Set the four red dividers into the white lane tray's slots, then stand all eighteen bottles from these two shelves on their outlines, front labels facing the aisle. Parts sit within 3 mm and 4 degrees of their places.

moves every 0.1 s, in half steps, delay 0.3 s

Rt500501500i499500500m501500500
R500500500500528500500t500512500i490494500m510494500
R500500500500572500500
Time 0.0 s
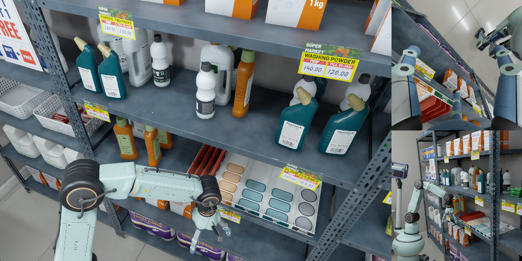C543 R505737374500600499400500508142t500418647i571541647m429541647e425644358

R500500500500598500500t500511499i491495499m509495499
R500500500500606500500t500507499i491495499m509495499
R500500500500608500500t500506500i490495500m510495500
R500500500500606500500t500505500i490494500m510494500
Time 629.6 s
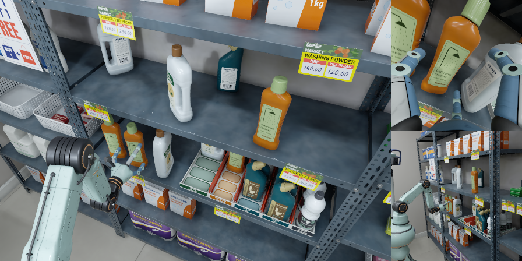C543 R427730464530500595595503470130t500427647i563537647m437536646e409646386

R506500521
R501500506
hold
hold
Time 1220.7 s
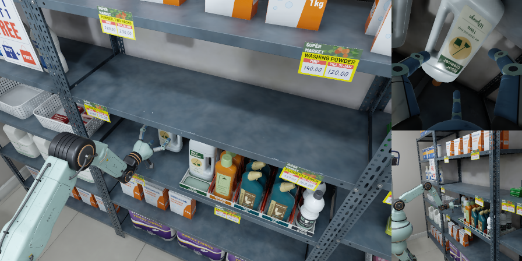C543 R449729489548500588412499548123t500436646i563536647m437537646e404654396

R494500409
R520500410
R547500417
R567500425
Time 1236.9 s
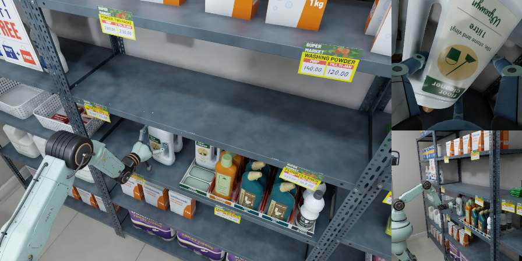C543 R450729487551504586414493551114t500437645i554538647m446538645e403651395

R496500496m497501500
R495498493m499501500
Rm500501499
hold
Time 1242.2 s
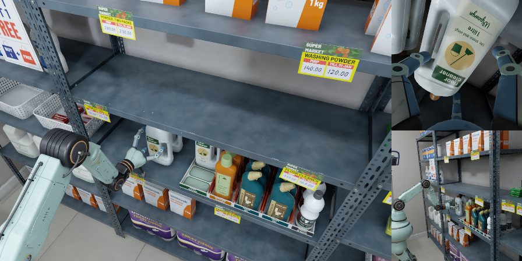C543 R445729478551504586414493551133t500437645i570540647m430539644e401647393

R494500495m508499505
R491500489m507495505
R490500483
R488500479m502497502
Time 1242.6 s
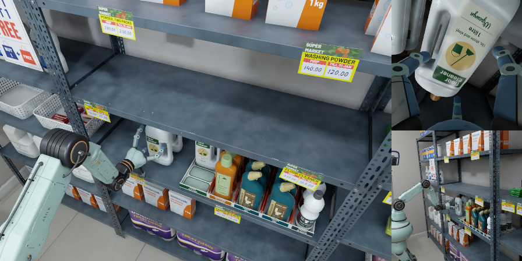C543 R445729478551504586414493551138t500437645i570540647m425546642e401647393

R485500472
R485500472
hold
R498500496
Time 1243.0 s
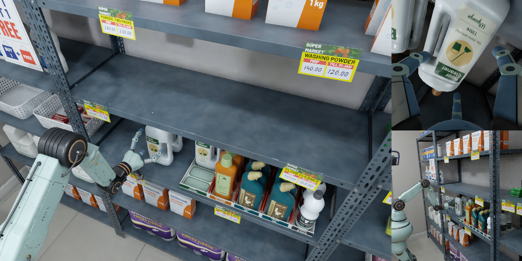C543 R442730474551504586414493551133t500437645i570540647m430541646e400646393

hold
hold
Rt500494501i497498500m504497500
Rt500492502
Ri497498500m504497500
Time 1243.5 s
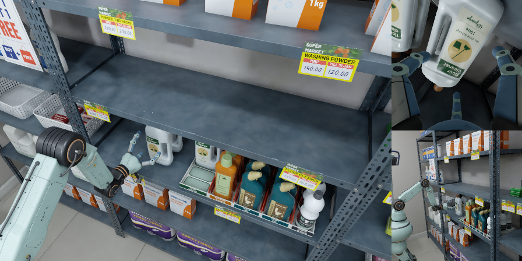C543 R441729471551504586414493551133t500437645i570540647m431540647e400645392

Ri496498500m505498500
Rt500499500i495497500
hold
hold
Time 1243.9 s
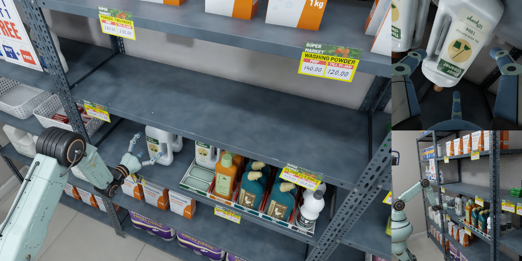C543 R441729471551504586414493551131t500430647i566538647m435537647e400645392

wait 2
R518498486500500496500
R538498468501500492500
R561498454501498492500
R576498450501498492500
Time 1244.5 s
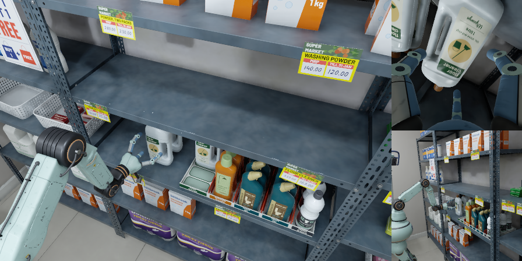C543 R441729470551504586414493551125t500429647i561535647m439536647e400645392

R584498453501500492500
R590500453
R589500457
R589500461
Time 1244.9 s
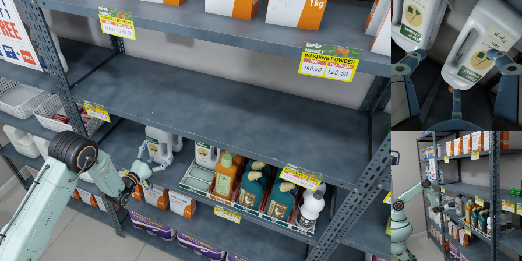C543 R455729460551500586414498551126t500429647i561535647m439536647e410645388

R589500474
R588500489
R576500518498498500500
R562498543
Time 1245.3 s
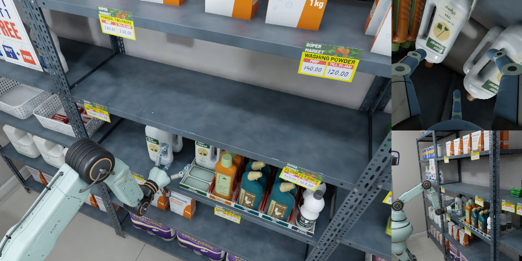C543 R475729452551499586414500551126t500429647i561535647m439536647e423647380

R541500547
R524500539500500500500
R510500521
hold
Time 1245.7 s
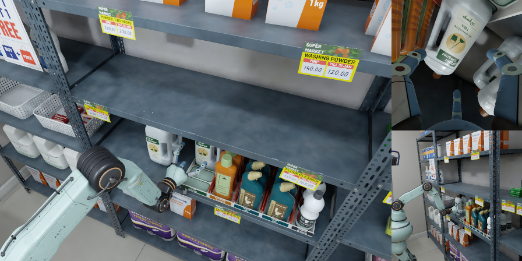C543 R491729457550500587413500550126t500429647i561535647m439536647e430651377

hold
hold
hold
hold
hold
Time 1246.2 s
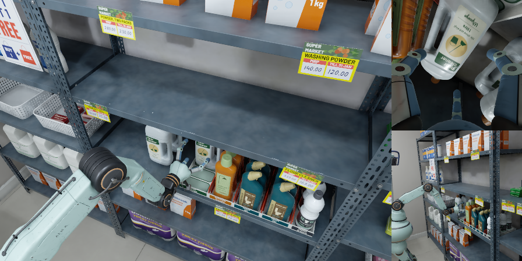C543 R493729460550500587413500550126t500429647i561535647m439536647e431653378

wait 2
R510500517
R520502534
R525502543
R524502541
R520500536
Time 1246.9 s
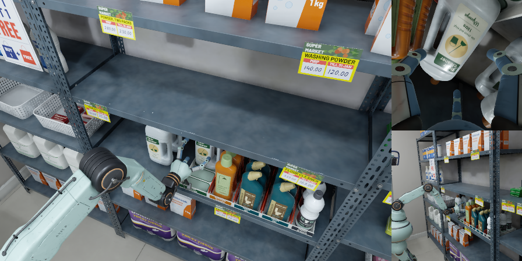C543 R494729463550499587413500550126t500429647i561535647m439536647e431654379

R515500530
R511500527
R511502527
R511500527
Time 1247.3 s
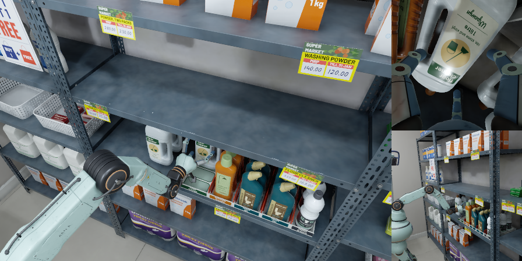C543 R499729472550500587413500550126t500429647i561535647m439536647e431659381

R510498523
R505500513
hold
hold
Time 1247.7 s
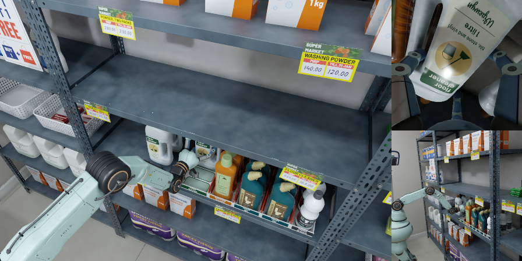C543 R502729478550500587413500550126t500429647i561535647m439536647e431663383

hold
R498500502
hold
R498500502
hold
R498500500t500499499
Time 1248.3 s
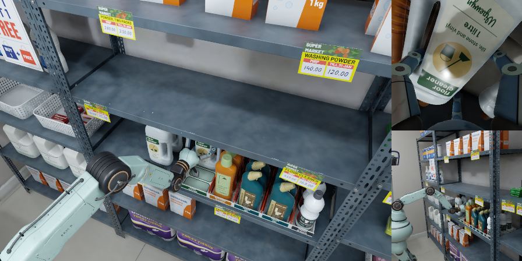C543 R502729479550500587413500550126t500429647i561535647m439536647e431664384

R498500500t500499499
Rt500499499
Rt500501500
Rt500503501
Rt500505502
Rt500506502
Rt500507502
R498500502
Rt500505501
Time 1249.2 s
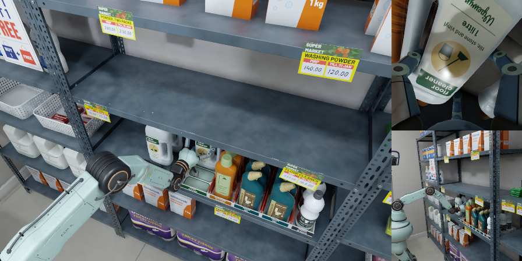C543 R502729479550500587413500550126t500429647i561535647m439536647e431664384

Rt500502500
Rt500500499
Rt500499499m505496501
Rt500498499
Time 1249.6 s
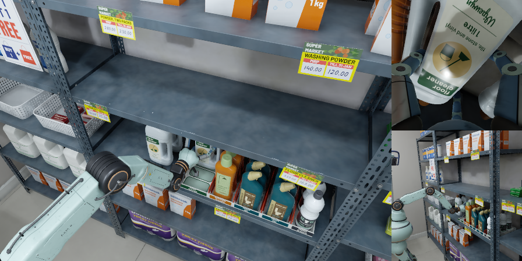C543 R502729479550500587413500550124t500431647i561535647m439536647e431664384

Rm505496501
Rm504498500
Rt500501501m504498500
Rt500503502
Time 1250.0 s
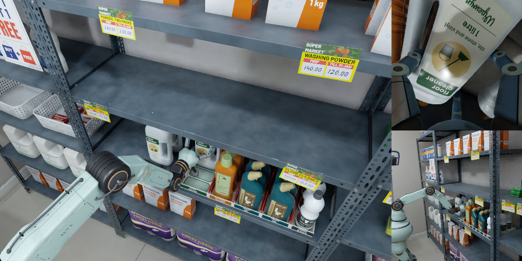C543 R501729479550500587413500550123t500428646i561535647m443533648e431664384

Rm503498500
Rm503498500
hold
Rt500501500m502499500
Rt500499499
Rt500497499m502499500
Rt500496499
Rt500496499
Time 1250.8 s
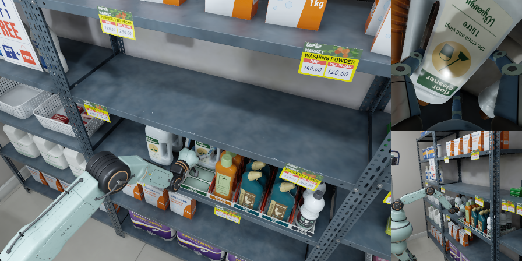C543 R501729479550500587413500550118t500427647i561535647m450529648e431664384

Rt500500499
R498500500t500502500m501500499
R498500502t500503501
Rm501499499
Rt500503502m501499500
Rt500504502m501499500
hold
Rt500503501
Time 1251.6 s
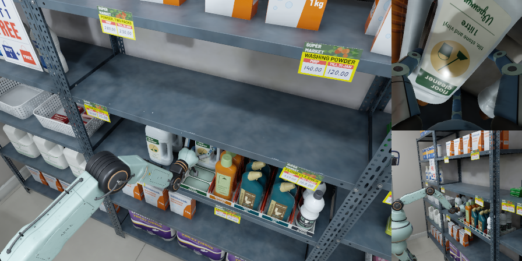C543 R501729479550500587413500550117t500426646i561535647m452528647e431664384

Rt500502500
Rt500501500
Rt500500499
Rt500499499
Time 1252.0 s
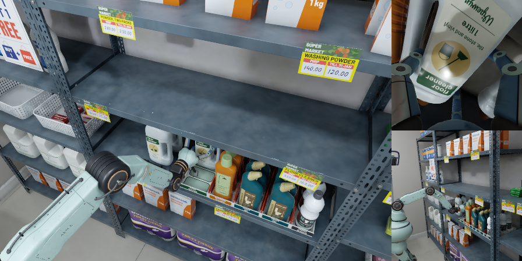C543 R501729479550500587413500550116t500427647i561535647m453527647e431664384

Rt500499499
hold
Rt500501500
R498500498t500502501
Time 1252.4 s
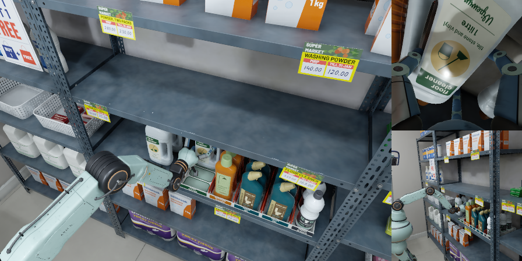C543 R501729479550500587413500550117t500425646i561535647m453527647e431664384

Rt500503502
R498500500t500503502
R498500500t500504502
hold
Rt500503501
Rt500502500
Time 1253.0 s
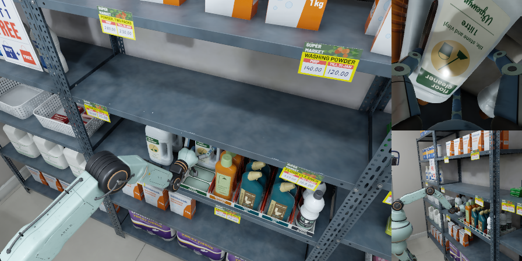C543 R501729479550500587413500550117t500426647i561535647m453527647e431664384

Rt500499499
Rt500499498
Rt500499498
Rt500500499
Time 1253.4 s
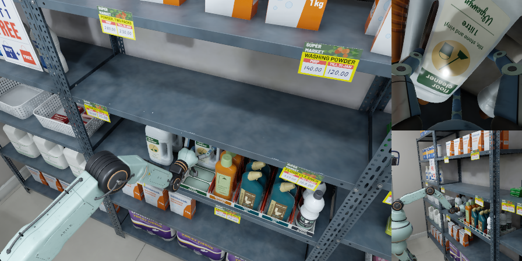C543 R501729479550500587413500550116t500427648i561535647m453527647e431663384

Rt500502500
Rt500503502
Rt500503502
Rt500503502m495503500
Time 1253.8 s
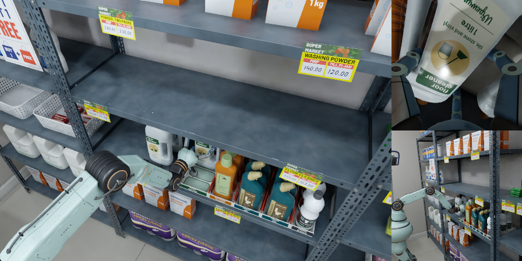C543 R501729479550500587413500550117t500425645i561535647m453527647e430663384

Rt500502501
Rt500499500m495503499
Rt500497499m494503499
Rt500495498
Rt500494498m497502500
Rt500497499m498501500
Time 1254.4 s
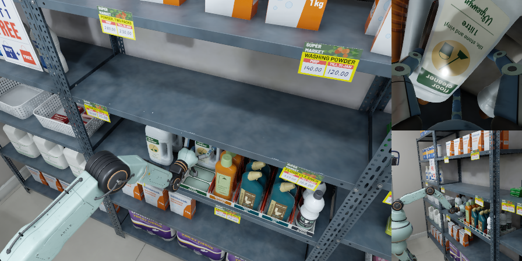C543 R501729479550500587413500550120t500426647i561535647m448530647e431663384

Rt500499500m498501500
Rt500501501
Rt500502501m498501500
hold
Rt500499500m499501500
Rt500498499m499501500
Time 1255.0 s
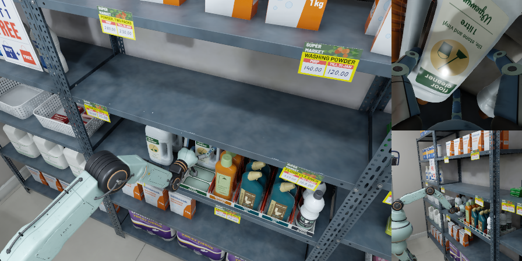C543 R500729479550500587413501550126t500424646i561535647m443533646e430663384

R498500498m499501500
R498500496t500497499
R497500492t500499500m499501500
R495500489t500500501m499501500
R497498492t500501501m499501500
Rt500499500m498501500
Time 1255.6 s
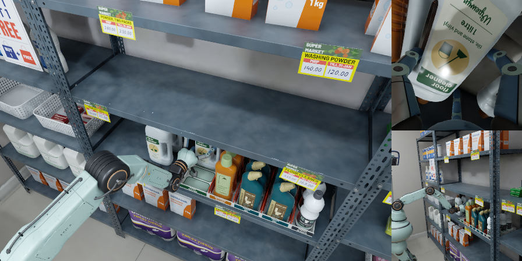C543 R500729478550500587413500550128t500423646i561535647m441534646e430663384

hold
R500500500
Rm498501500
R498500496
R495500489
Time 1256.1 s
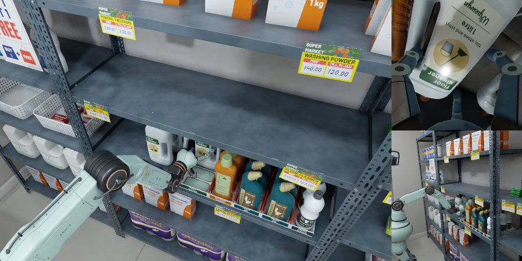C543 R500729477550500587413500550129t500422646i561535647m440535646e430662384

R492500483m499501500
R488500477t500501500
R486500466m499500500
R481500456
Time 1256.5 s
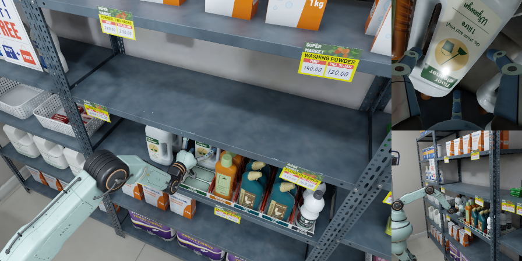C543 R499729475550500587413500550131t500422646i561535647m438536646e430661383

R477498453
R475500451
R482500462
hold
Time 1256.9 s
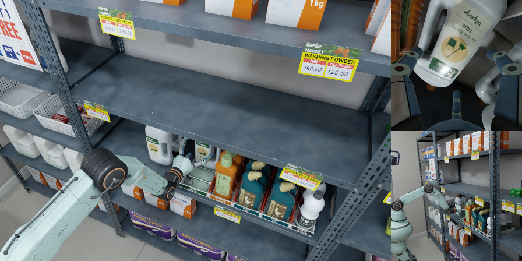C543 R495729467550500587413500550131t500423646i561535647m437536646e430657381

R500500498
hold
hold
hold
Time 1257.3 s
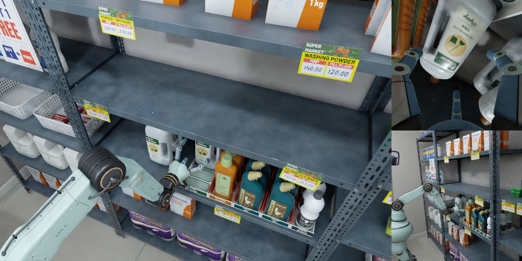C543 R492729461550500587413500550131t500423646i561535647m437536646e430653379

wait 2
R480500498t500505501i498499500m504498501
R458500495t500514503i487492502m515492503
R436500495t500506501i496498501m505497501
R418500495500502500500t500513501i485491501m516491501
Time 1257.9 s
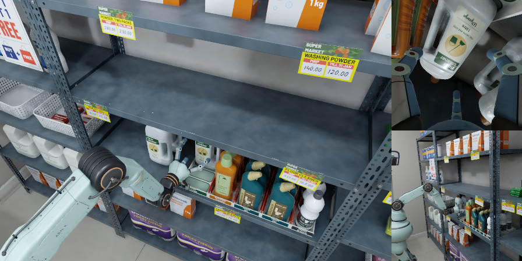C543 R491729461550500587413500550131t500423646i561535647m437536646e430653379

R410498494t500497498i507504498m494504498
R406500496
R406500496
R404500498
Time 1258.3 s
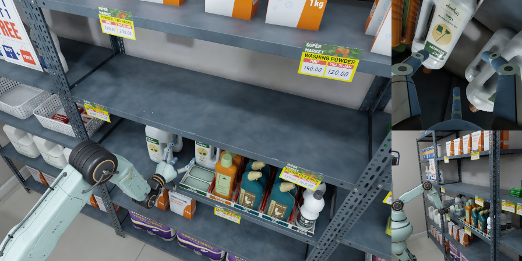C543 R476729460550500586414500550104t500436648i550529649m449529648e424649381

R405500502500502500500
R407500506m499500500
R410500510
R422500516
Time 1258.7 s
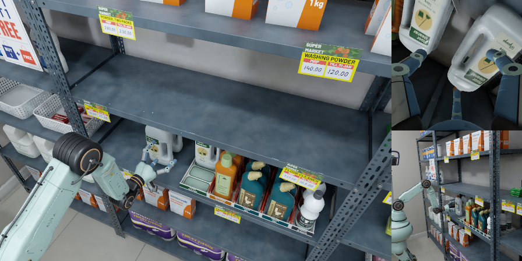C543 R455729459551500586414500551123t500430647i560535647m440535647e413645386

R443500520
R466500520502502500500
R485500512
hold
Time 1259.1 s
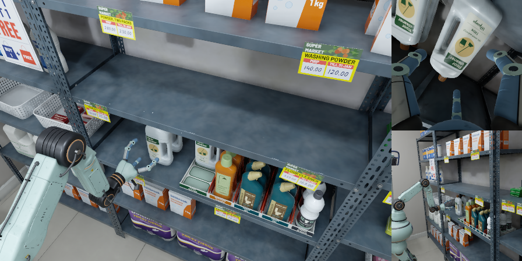C543 R437729462551500586414500551124t500430646i561535646m440535647e400644392

R500500500
hold
hold
hold
hold
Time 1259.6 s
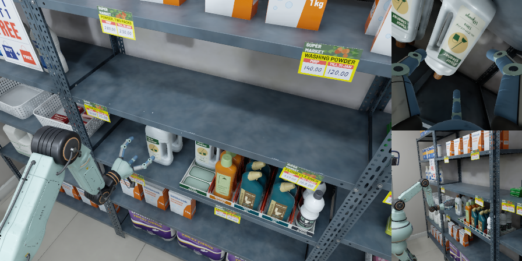C543 R433729464552499585415499552124t500430646i561535646m440535647e396645393

R510502519
R520504538
R525504549498500500500
R528502553
R527502549
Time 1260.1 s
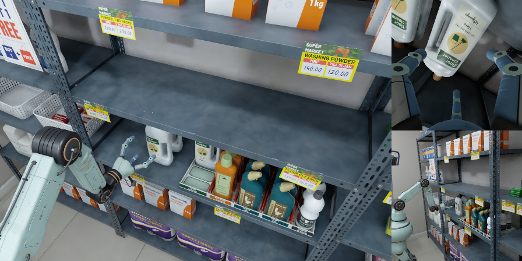C543 R435729467552499585415499552124t500430646i561535646m440535647e396645394

R523502543
R520500536500498500500
R521500532
R519500528
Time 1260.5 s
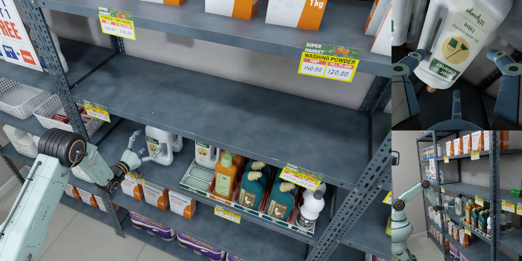C543 R441729478552500585415500552124t500430646i561535646m440535647e398649395

R515500524
R507500513
R502500504
hold
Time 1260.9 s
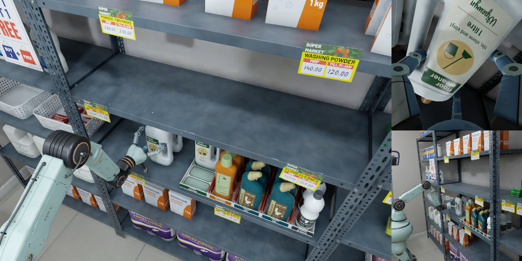C543 R445729485552499586414500552124t500430647i561535646m440535647e400652396

hold
Rt500504500i488493501m512493501
Rt500517501
Ri489494500m511494500
Rt500518501i489493499m507496499
Rt500522500i488491499m508494498
